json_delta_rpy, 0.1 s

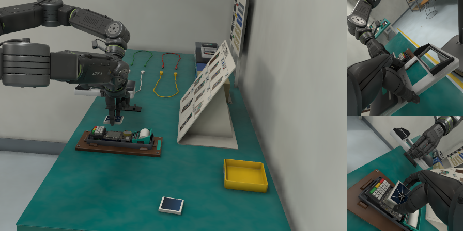R 534 11 87, 4 0 -100, 11 99 0, 51, tips 13 7 105, 20 71 105, 5 71 105, -8 34 52, -18 33 47. L 501 193 114, -3 -1 -100, 12 99 -1, 74, tips 13 6 105, 18 -82 106, 3 -80 106, -11 -80 103, -25 -90 85. Base. Camera 566 -1224 568, 11 93 -35, 99 -9 8

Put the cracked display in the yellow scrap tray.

{"right": {"grip": 0.46, "little": {"little_x": 0.0, "little_y": -0.1, "little_z": -1.1}}, "left": {"grip": 0.72}}
